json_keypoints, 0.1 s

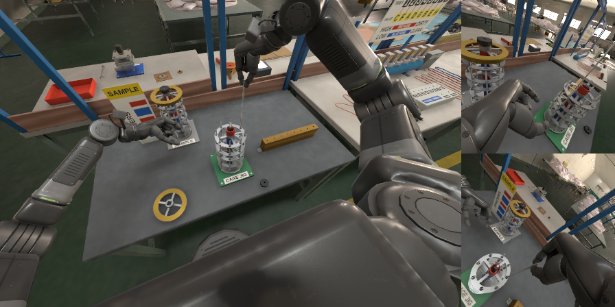R 469 -227 427, 5 2 -100, 94 34 6, 0, tips 15 36 124, 17 52 125, 6 44 66, -10 41 59, -22 41 53. L 499 15 242, -41 -71 -58, -87 50 0, 29, tips 15 -16 125, 15 -76 125, 6 -44 74, -10 -40 66, -21 -39 60. Base. Head -21 54. Camera 65 -27 686, 53 -21 -82, -36 -93 0
{"right": {"points": [463.0, -228.8, 546.7, 459.9, -230.0, 426.3, 478.6, -223.2, 427.4], "thumb": [15.0, 35.9, 123.9], "index": [16.6, 51.8, 125.3], "middle": [6.2, 44.0, 66.4], "ring": [-9.9, 40.6, 59.2], "little": [-21.7, 40.7, 53.5]}, "left": {"points": [547.8, 99.8, 310.8, 477.8, 26.9, 241.7, 520.1, 2.7, 241.6], "thumb": [14.9, -16.3, 124.6], "index": [15.3, -76.4, 125.1], "middle": [6.1, -43.7, 74.2], "ring": [-9.6, -40.3, 65.8], "little": [-21.0, -38.9, 59.7]}, "base": [0.0, 0.0, 0.000], "head": [-0.367, 0.949]}

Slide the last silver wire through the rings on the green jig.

{"right": {"points": [463.2, -229.3, 508.5, 460.0, -230.4, 388.1, 478.9, -223.5, 389.2], "thumb": [15.8, 41.9, 122.2], "index": [17.4, 45.7, 123.5], "middle": [6.1, 44.0, 66.3], "ring": [-9.9, 40.7, 59.1], "little": [-21.4, 40.8, 53.3]}, "left": {"points": [548.0, 99.7, 310.7, 477.9, 26.8, 241.6, 520.2, 2.6, 241.5], "thumb": [14.9, -16.4, 124.6], "index": [15.2, -76.4, 125.1], "middle": [6.1, -43.7, 74.3], "ring": [-9.7, -40.4, 65.1], "little": [-20.8, -38.8, 59.8]}, "base": [-0.1, 0.2, 0.000]}
